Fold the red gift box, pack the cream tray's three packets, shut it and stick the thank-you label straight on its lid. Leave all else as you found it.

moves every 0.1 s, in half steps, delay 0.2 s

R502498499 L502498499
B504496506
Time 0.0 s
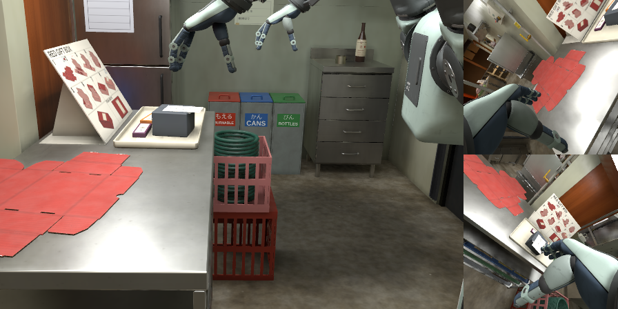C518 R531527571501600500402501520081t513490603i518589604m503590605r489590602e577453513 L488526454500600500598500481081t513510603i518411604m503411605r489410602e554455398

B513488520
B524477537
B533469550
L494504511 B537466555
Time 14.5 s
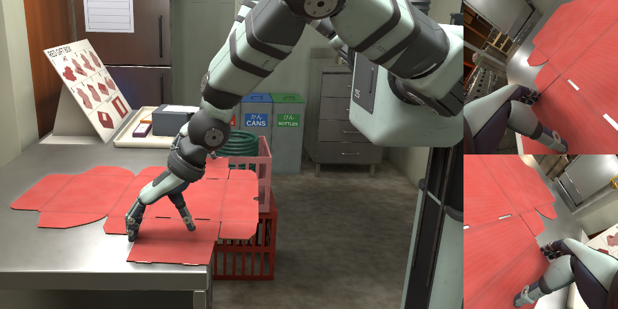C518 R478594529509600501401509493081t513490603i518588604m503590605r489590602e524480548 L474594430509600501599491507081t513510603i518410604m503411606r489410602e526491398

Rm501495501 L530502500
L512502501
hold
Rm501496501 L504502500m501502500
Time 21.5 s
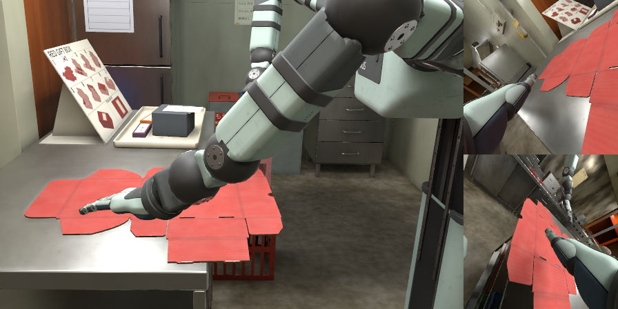C518 R512589516496600491464490407024t546587562i522619583m504628586r486619585e526480569 L462588413483595527585528455023t547413562i522381584m504374589r485379582e535500370

R548544458506498506500 L478524494507514511500
R526542478502500506500 L480530500505512508500i501497496
R510540495502500504500 L487534507504508504500
R504540500502500504500 L495534514502504502500
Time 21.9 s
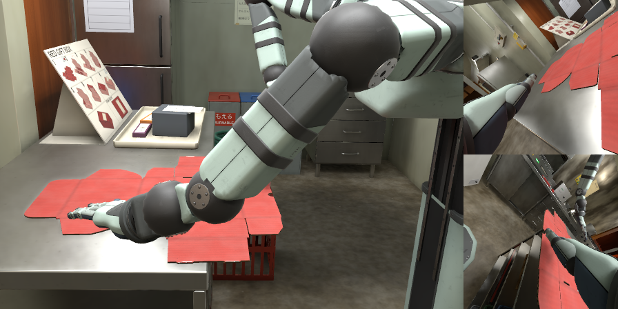C518 R525599505492599493473491404024t546587562i523619583m504628586r486619585e518497565 L455594411479591535574539445023t547413562i522381584m504373589r485378582e531514374

R500538502502500506500 L497534516i500498498
R500536502r499502497 L497532518
R502524500500502502500r499502496 L496522530i500498498
L492508548i500498497
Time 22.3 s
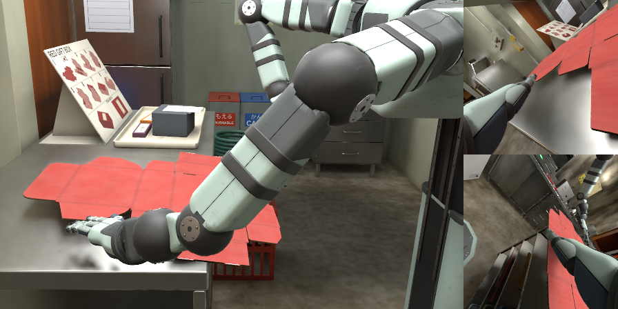C518 R526606505489599494473492404024t546587562i523619583m504629586r486620585e517504565 L453601413479590537572540444024t547413562i523380582m504373589r485378582e529521377

R502500502r500503496 L492500556i500499498
Rr500503495 L492498556
Rr500503495 L492498556
R502498500r500502495 L490498551i500499498
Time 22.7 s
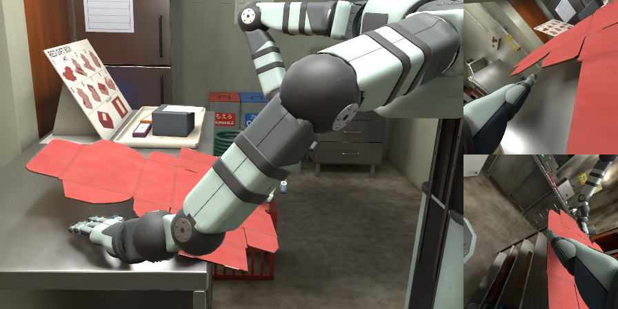C518 R526610505488599494472491404024t546587562i523619583m504629586r485620584e516508565 L451604422478590537572540444024t547413562i522379581m504373589r485378582e526523381

R502484496498502498500 L495498534
R504470494496506496500r500501497
R505462492496510496500i500501498r500500501 Li500499499
R501460488494512494500i500502498r500499503 Li500499498
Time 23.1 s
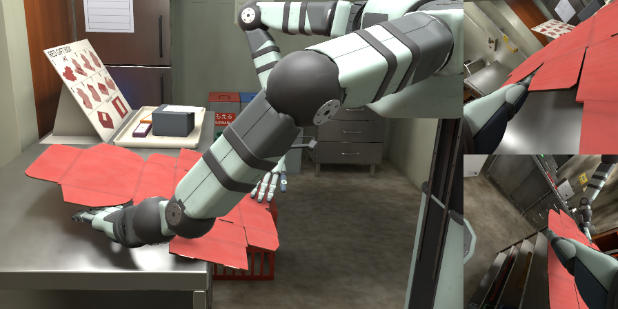C518 R526608504488599494472491405024t546587562i523620583m504629586r485622581e517507565 L449604432478590537572540444024t547413562i522381583m504373588r485378582e523523386

R484458475490520495500i500501498 L502498500
R465456461486528497500i500502497r500499501 Li500499497
R448466452486532499500 Lm500498497
R436480445488532503500
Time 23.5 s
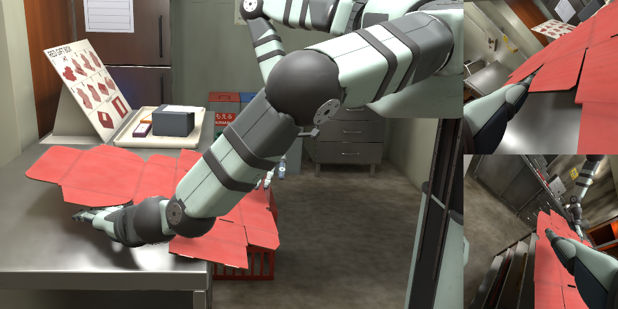C518 R525600501491599490461488409024t546587562i523620582m504629586r485622582e517500566 L449604432478590537572540444023t547413562i522381584m504373588r485378582e523523386

R429492440489532507500 Li501497496
R425502440489532509500 Li501497495
R428510444489530509500 Li501497495
R440516451491524507500 Li501498495
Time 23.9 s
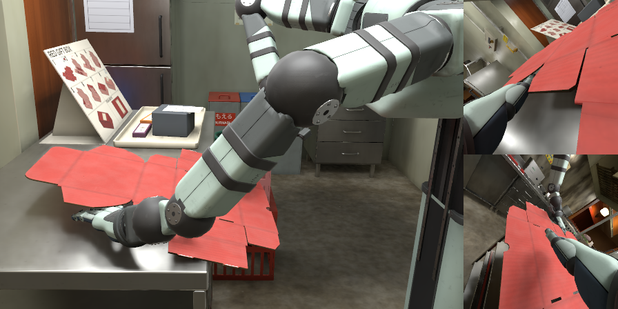C518 R511595489487598483441479422024t546587562i522619583m504629586r485622582e514500558 L449604432478590537572540444023t547413562i522381584m504373589r485378582e523523386

R464522471496514506500
R487530491498506502500 Li500499496
R500536500 Li500498496
R504536502 Li500499499
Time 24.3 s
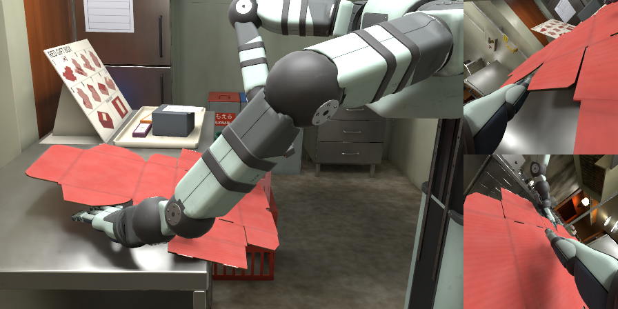C518 R498598478479596481429471435024t546587562i522619583m504629586r485622582e510506548 L449604432478590537572540444024t547413562i523380581m504373589r485378582e523523386

R502536502 Li500498497
R504536502 Li499500500
R504528502i500500499
R504520504 Lt501500500i500501501
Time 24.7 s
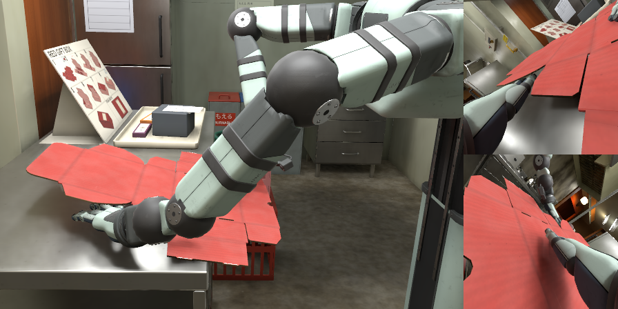C518 R497606478478595480429470436026t546587562i522620582m503631583r485623580e510513546 L449604432478590537572540444024t547413562i523378578m504373589r485378582e523523386

Ri500496504r500498503 Lt502500500i500501502
Ri500496504r501496505 Lt501500500
Ri500496504m501495506r501497504 L500494502t500499499i500501502
Ri500496504m501494507r501495506 L496480506506504504500t501500499
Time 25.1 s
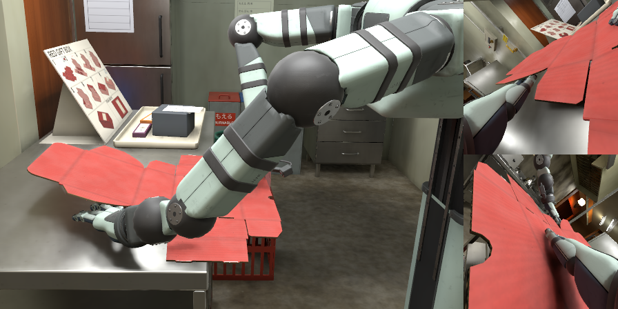C518 R497608478476595478429468437028t546587562i522623579m503632581r485625578e510516545 L449604432478590537572540444024t547413563i522379579m504373589r485378582e523523386

Ri500495504m501494507 L489462509513508507500i501501502
Ri500495504r501495507 L498444504510514503500t501499498i500501503
Ri500497501m501494508r501494507 L512430497504520496500i500501502e508456477
Ri500495503m501493508e500498502 L527426492500524494500t501499497i500499500
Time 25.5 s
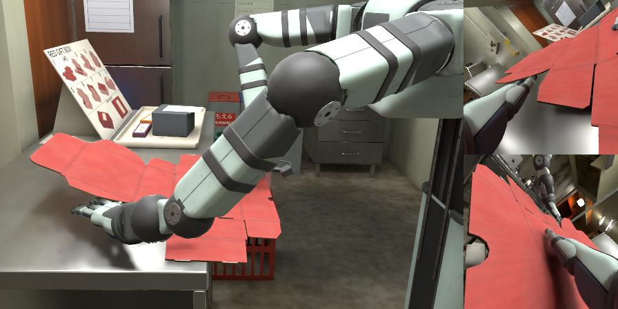C518 R496607478476594477429467437027t546587562i522622580m503632582r485624579e510516545 L448601433477588542569545444024t547414564i522380581m504373589r485378582e523523386

Ri500496501m501492509r500493507 L535430491496524494500t501499497
R510512505506498494500i500497501m501493508 L543436491495524492500
Ri500498502m501492509r500494507 L547440494493526489500i500499499
Rm501491509r500494507 L553448492489526489500i500499498
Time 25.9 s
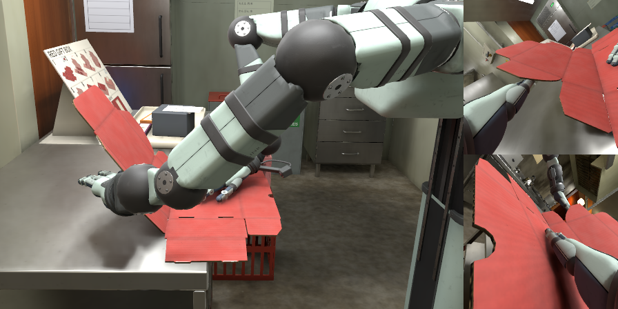C518 R496608478476594478429467437026t546587562i523621579m504631583r485623580e510517546 L453586432487588545561543433023t545412562i523379581m504373589r485378582e525512381

R508512505i500498503 L559456493485526489500t502500500
Ri500498504m501491510 L565464491481528488500
Rm501490510r501493507 L567472493479528490500t504501501i500499499
Ri500498504r501493507 L569482495481524492500
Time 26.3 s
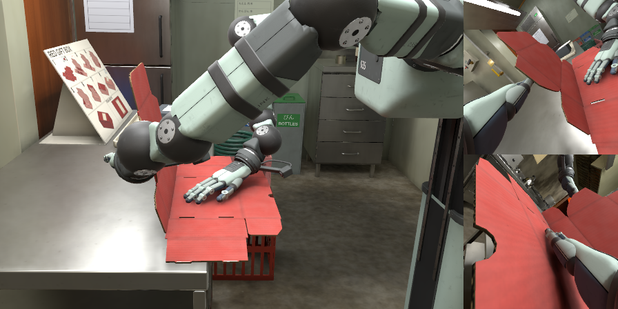C518 R496608478475594478429467437026t546587562i523621579m504631583r485623581e510517546 L464575430502592539550533420022t544411561i522379582m504373588r485378582e528497378

Rm501489511 L572492498484520495500
Rr501493507 L572506500486516495500t503502501i500499498
Ri500497503 L572516500488514497500t503502501
Ri500497503 L570522504492510499500
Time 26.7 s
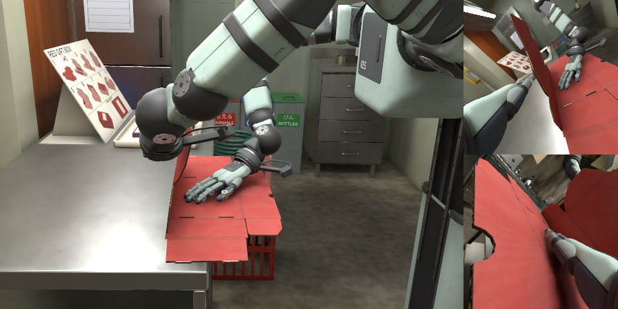C518 R496607478475594478429467437026t546587562i523621580m504630584r485622581e510517546 L479571428513596524536518409024t547412562i523379581m504373588r485378582e531484380

Ri500497504m501489511 L568526507i500499499
Ri500497504 L556526506t503501500i500499499
Rm501489511 L540524505t502501500
Rm501489511 L532524505t501501500i500499498
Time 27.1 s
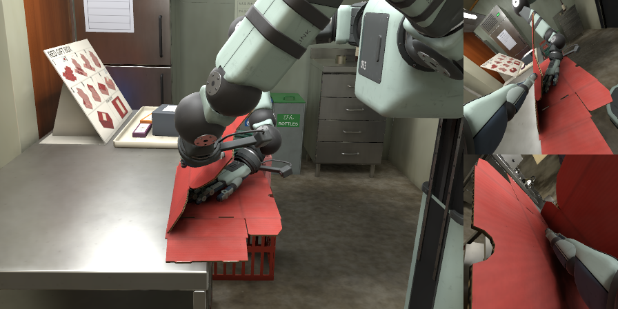C518 R496607478475594478430467437025t546587562i523621580m504630584r485622582e510517546 L495576429516597518530512405024t548414562i522380582m504373588r485378582e533478381

Rm501489512 L526520504e501512492
Rr501494507 L490492501
Rm501488512 L444462496t497499500i500500499
Rm501486513 L416454493502498500500t498499500
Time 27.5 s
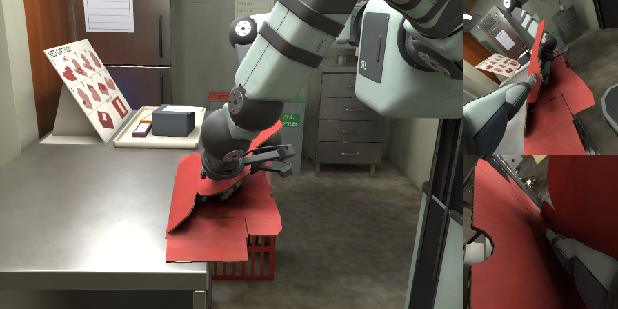C518 R496607478475594478430467437025t546587562i523621581m504630585r485621582e510517546 L502581429516597518530512405025t548414562i522380582m504373588r485378582e534480379

L408462495506492500500i501498497
Rm501487512r501493507 L406476492510488501500
Ri499497503m501488511 L409486487512488503500t503501500
Rm501489510r501493507 L423494460508492505500
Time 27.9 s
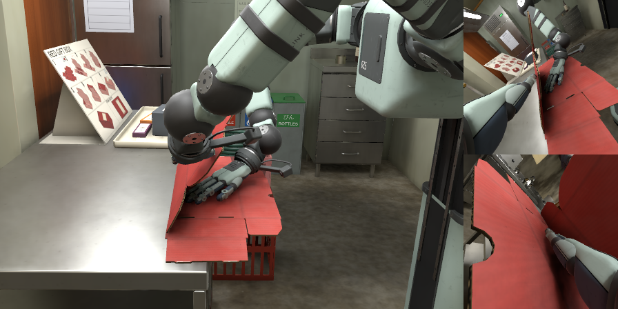C518 R496607478475594478430466438025t546587562i523620581m504629586r485621583e510517546 L487573428516597520532514406023t547413562i522382584m504373588r485378582e532481380

Rr501493506 L439498429502500504500t502501500
Rr501495505 L465496411496504506500t499499500m500498497
L492492405491504507500
L527494416489502509500i500499499
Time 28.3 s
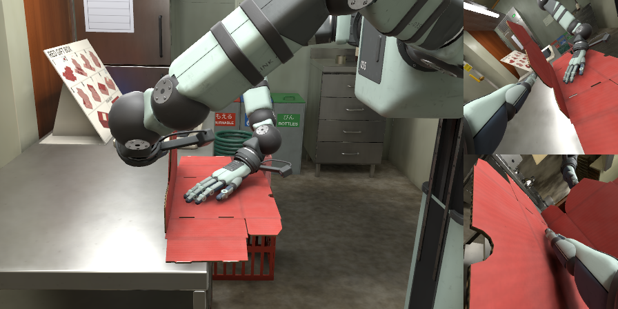C518 R496607478475594478430466437024t546587562i522620582m504629586r485621583e510517546 L469571419513596526536520409024t549414562i523381583m504373588r485378582e529491379

L557502434489500511500i499500500
L581514468495498512500i500500499
R509514507r501495505 L594524498501498512500i500499499
R509494507 L599528514503496510500i500498498e548470474
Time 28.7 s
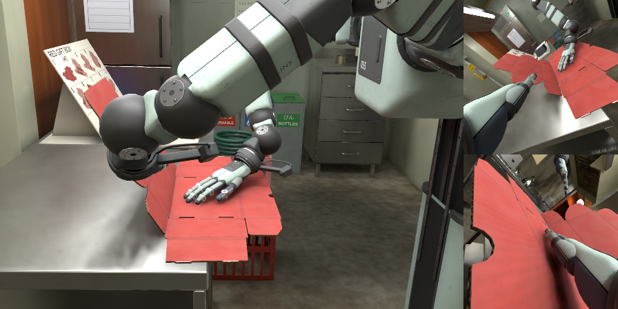C518 R496607478475594478430466438025t546587562i522620581m504629585r485621582e510517546 L476571400505598519534516407023t547413562i522381583m504373588r485378582e537486373

R510470505507498491500i500498503 L599530518503496510500e548478474
R508456503509502485500 L599530522503496510500i500499499
R506454498514506477500i500502498m500494506r499502498 L598530528503496510500i500499498
R504460498516508471500i500502498m500504497r499504495 L595532538505498508500
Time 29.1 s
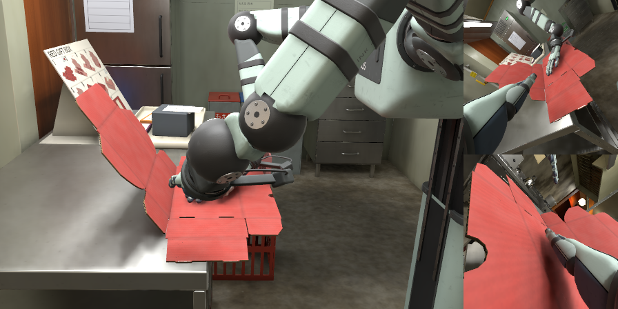C518 R497604478477595479429469437021t546587562i522618584m504623591r486617586e510513547 L494577402497598521535521409024t547413562i522379581m504373588r485378582e545481368

R504466500517510469500m499507493r499505495 L589536545507498507500
R502470500519512469500m499507493e505442464 L580538555510498505500i500499499
R500472500519514469500m499506493 L575538562510498505500
R500472502519514469500m500504496 L573538566510498505500
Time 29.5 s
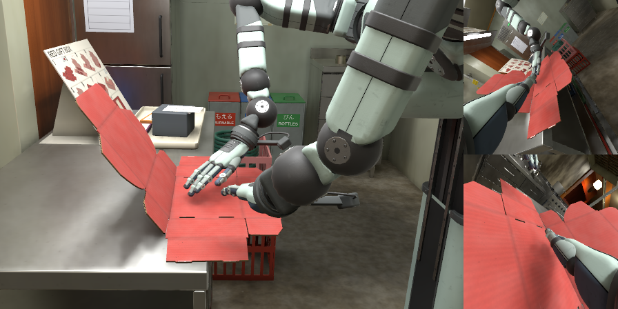C518 R498596477495599490422490438021t546587562i522621582m504622593r485620583e510495544 L514584410490596525535527410023t547413562i522380582m504373588r485378582e551482364

R502472500519512469500m500503497 L573538568510498503500i500499498
R504472498519512469500 L571536568510498503500e516582477
R504472498517512469500 L569538568510498505500e522592478
R502474498514510473500e503490486 L557534569510496505500i500499499e523594484
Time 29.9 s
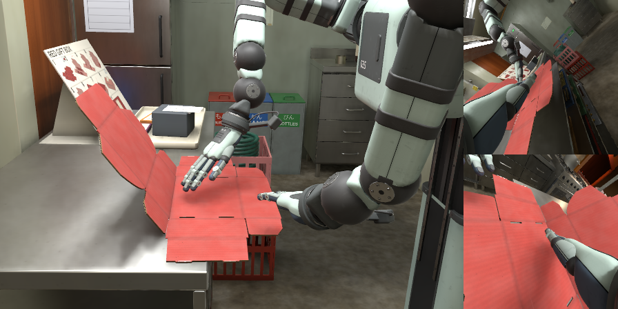C518 R499590477517598503417516446024t546587562i522621582m504628586r485622582e512485536 L529593424487594532536534413024t547413562i522379581m504373588r485378582e552494360

R502476498514508475500e504490478 L541530567508492503500e494588504
R502480500514508475500 L530532571506490502500e451590530
R500478500514510473500 L524534582506488502500i501498498e440606549
R502474498514510471500 L518530580506486502500
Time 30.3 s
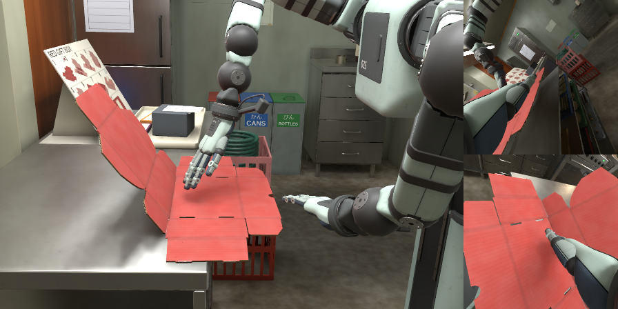C518 R500584477538592512419539456025t546587562i522621582m504629586r485622582e513481531 L541600438483591537538541417024t547413562i522380582m504373588r485378582e554514357

R504472498516510471500 L512516547
R506472498516512471500 L509504515
R504474498516512471500 L506500500500500500500
R504482498516510471500
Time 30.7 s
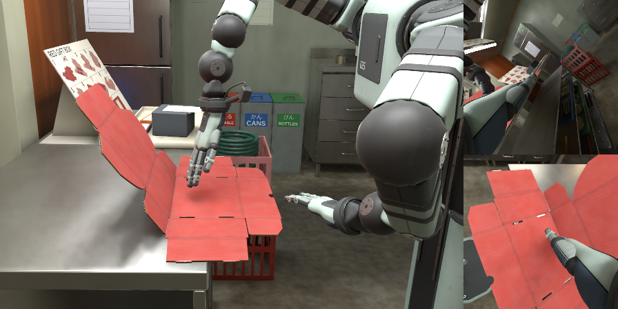C518 R500578476558580518427560468025t546587562i522621582m504629586r485622582e514480525 L544606453478590538544544422024t547413562i523379581m504373588r485378582e546533366

R504502498512508475500
R502516500509506483500
R502514502505504490500
hold
